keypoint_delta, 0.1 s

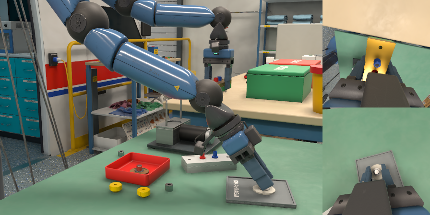R 228 314 753, 58 80 -16, -27 0 -96, 30. L 194 176 1249, 0 100 0, 89 0 -46, 58. Base. Camera 347, 0 20 98, 100 0 0

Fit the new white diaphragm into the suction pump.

R500501500499501500500501500 L499496500491500505511500495
